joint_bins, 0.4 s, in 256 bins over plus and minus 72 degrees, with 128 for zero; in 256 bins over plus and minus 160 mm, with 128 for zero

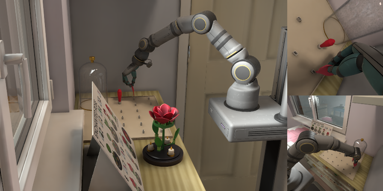R joints 36 41 -4 82 25 33 -61, 504 -318 93, -16 -18 -97, 99 1 -17, 0, tips 12 35 104, 18 44 106, 4 46 105. Torso joints 587. Base. Camera 671 1375 711, -13 -92 -37, -99 13 1

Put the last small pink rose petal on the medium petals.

128 128 128 128 128 129 128 0 128 128 128 128 128 128 128 128 128 128 128 128 128
